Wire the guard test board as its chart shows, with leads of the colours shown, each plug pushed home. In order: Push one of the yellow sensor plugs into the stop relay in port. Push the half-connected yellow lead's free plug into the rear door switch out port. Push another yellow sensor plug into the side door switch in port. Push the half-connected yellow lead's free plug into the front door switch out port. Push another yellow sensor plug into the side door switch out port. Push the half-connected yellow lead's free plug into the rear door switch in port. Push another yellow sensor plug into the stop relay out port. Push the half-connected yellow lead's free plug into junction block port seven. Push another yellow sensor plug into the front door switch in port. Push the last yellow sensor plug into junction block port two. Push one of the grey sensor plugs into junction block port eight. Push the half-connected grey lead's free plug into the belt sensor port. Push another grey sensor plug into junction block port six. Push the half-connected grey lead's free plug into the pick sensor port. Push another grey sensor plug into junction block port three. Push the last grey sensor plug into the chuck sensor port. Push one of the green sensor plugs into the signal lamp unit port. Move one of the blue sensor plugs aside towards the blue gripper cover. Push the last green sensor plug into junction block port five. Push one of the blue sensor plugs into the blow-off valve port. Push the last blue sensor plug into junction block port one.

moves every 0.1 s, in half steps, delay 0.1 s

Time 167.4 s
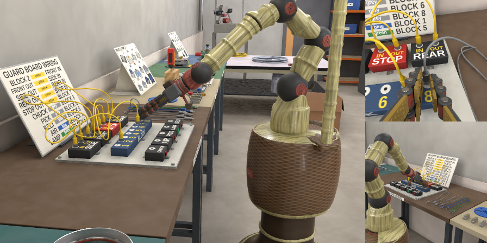C515 R459596634421559515521504598012e593494656

R504526502
R504528502
R504524502
hold
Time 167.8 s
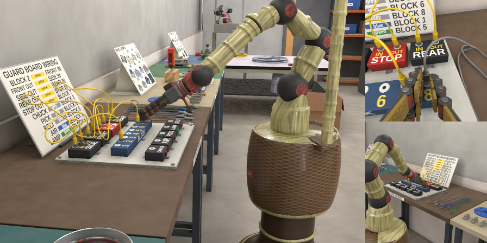C515 R459597634420558515521504598012e593497655

R504512502
R503504504
R501498503
R501496503
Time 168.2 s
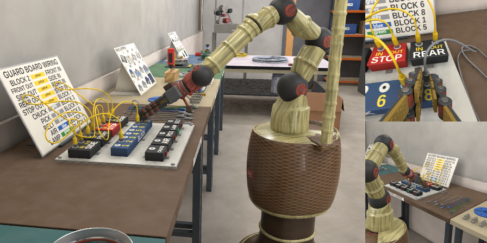C515 R459597634420559515521504598012e593496656

R501494503
hold
hold
hold
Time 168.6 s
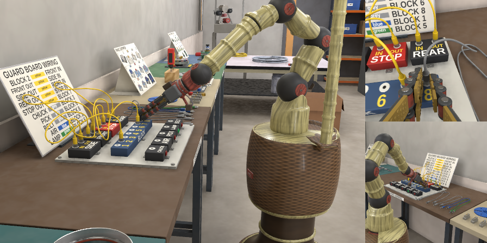C515 R459597634421560515521504598012e593495656

hold
hold
hold
R501496503500500500512
hold
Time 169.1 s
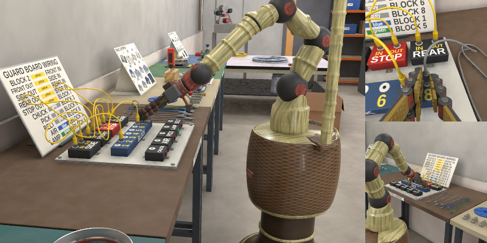C515 R459597634421560515521504598012e593495656

hold
hold
hold
hold
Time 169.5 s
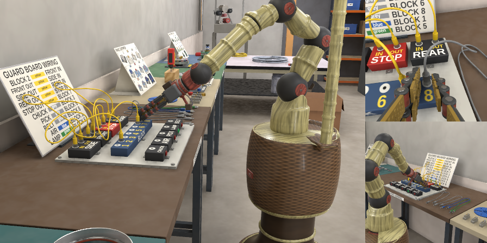C515 R459597634422560515521504598024e593494655

R506492501
R516484500
R526472498
R534460496
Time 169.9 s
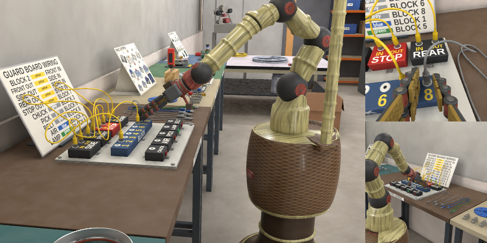C515 R460596634422560515521504598024e594494656

R534452496499500497500
R529446498496502491500
R518450501493504484500
R509458500492506482500
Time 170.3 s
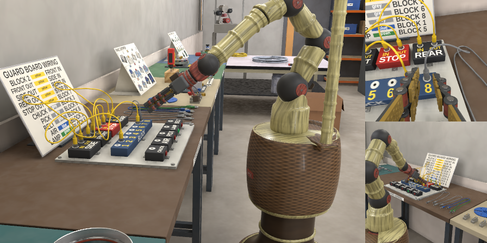C515 R466587633423562514521505598024e601487658

R504468502491506479500
R502470501491506479500
R503470504491504479500
R504472505490504481500
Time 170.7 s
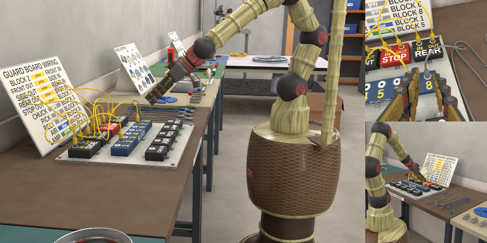C515 R467580633432572513526507596024e599477658

R507472508490504481500
R509472512491504479500
R514476517489504478500
R515482522487504474500
